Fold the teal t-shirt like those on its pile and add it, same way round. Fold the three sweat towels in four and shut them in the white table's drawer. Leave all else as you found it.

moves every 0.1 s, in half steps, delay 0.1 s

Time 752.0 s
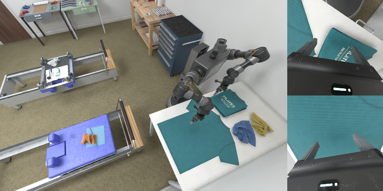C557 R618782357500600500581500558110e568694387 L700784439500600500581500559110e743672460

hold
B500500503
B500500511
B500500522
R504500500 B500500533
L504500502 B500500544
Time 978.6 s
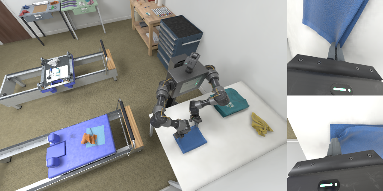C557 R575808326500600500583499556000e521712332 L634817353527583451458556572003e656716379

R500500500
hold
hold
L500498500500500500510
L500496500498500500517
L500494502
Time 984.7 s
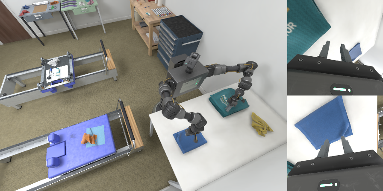C557 R595781321500600500401500484039e541685339 L710788387477587456461450423034e757719470

B500500503
B500500510
B500500521
R504500500 B500500533
L502500502 B500500544
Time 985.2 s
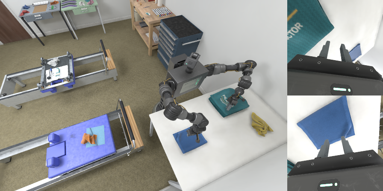C557 R601781321500600500402500480039e544685337 L713788391479587455464450421034e757718474

R504498502500498500500 L502500504 B500500554
R502498502 B500500562
B500500569
B500500575
L500500502 B500500579
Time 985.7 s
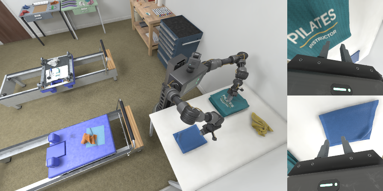C557 R632781326500600500409500459039e571686329 L726788418489587451481450415034e752718506

B500500582
B500500581
R500500500 L500498500500498500500 B500500582
B500500579
B500500576
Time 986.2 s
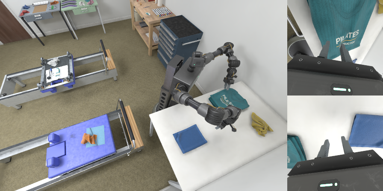C557 R670781342500600500425500434039e611686328 L734788458504587450508450414034e733719549

B500500570
B500500562
L498500498 B500500553
R498500498 B500500543
B500500532
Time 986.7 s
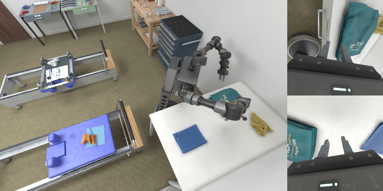C557 R696781363500600500442500419039e643686335 L731788489515587452527450418034e708719580

R498500498 L500500496500502500500 B500500521
R498500498 B500500510
R496500496
hold
hold
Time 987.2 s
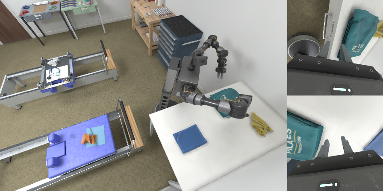C557 R701781368500600500446500416039e652686339 L730789496518587453531450419034e700719587

hold
L500500500
hold
hold
L500514504494500498500
L500532510486500494500
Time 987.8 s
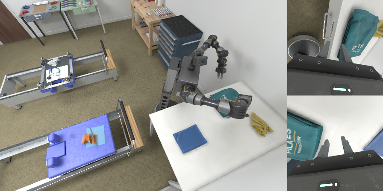C557 R701781367500600500446500416039e652686338 L730788496517587453531450419034e700719587

L500552514478502492500
L500566518472502490500
L502572516468500488500
L500574512468500488500
L500574510472500488500
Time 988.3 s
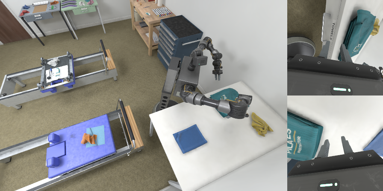C557 R701781368500600500446500416039e652686338 L730802499523574437526433430034e689731597

L500576508476500490500
L500578506480500492500
L498576504482500494500e520534482
L498562502484500494500e520532482
L498546500488500494500e512532486
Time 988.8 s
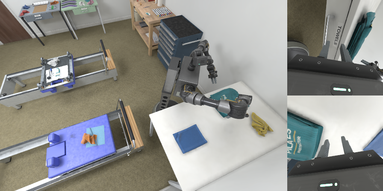C557 R701781367500600500446500416039e652686338 L730822501528558423520419445034e688741597

L498524500
hold
hold
hold
hold
L502506494
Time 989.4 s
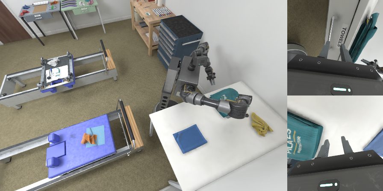C557 R701781367500600500446500416039e652685338 L730828501529553420518415450034e689745595

L502516488
L502526482498498502500
L504532478
L504536476
L504536476
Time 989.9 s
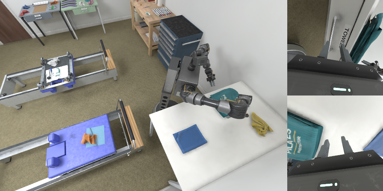C557 R701781367500600500446500416039e652685338 L730833498529553420519415451034e693749592

L504530480
L502520486
L500510492
hold
hold
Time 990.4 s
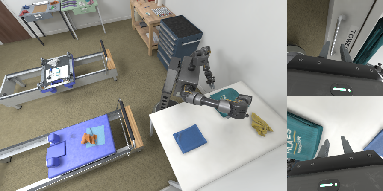C557 R701781367500600500446500416039e652685338 L731839493529553420519415451034e697754587

hold
L500502498500500500503
L502504496
L502506492
L502506490
L502506490
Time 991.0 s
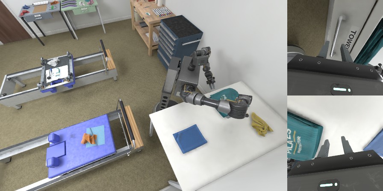C557 R701781367500600500446500416039e652685338 L731840492529553420519415451037e697755586

L502508492
L502508492
L502506490
L504506490
L504506492
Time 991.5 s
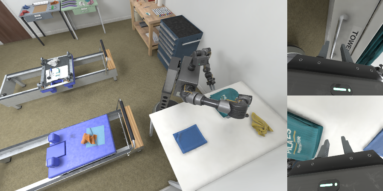C557 R701781367500600500446500416039e652685338 L732842489529553420519415451037e699757584

L502506492
L502506490
L502506490
L504506490
L504508492
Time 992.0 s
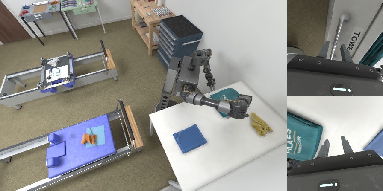C557 R701781367500600500446500416039e652685338 L733844487529553420519415451037e700759581

L502508492
L502506490
L502506490
L502506490
L502508492
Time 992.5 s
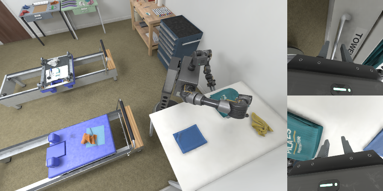C557 R701781367500600500446500416039e652685338 L734846485529553420519415451037e702761579

L504506492e510502488
L502506490
L502506490
L500506494502500498500
hold
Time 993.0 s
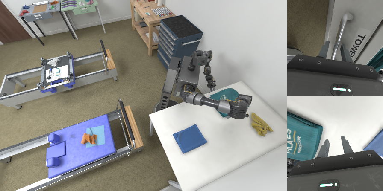C557 R701781367500600500446500416039e652686338 L734848482529553420519415451037e703762576

hold
hold
L500500500500500502463
hold
hold
hold
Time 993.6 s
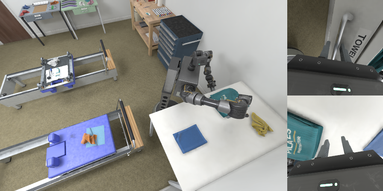C557 R701781367500600500446500416039e652686338 L734848482529553421519415450024e704762576

hold
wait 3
L498502504
L498502506
L496502510
L494502514
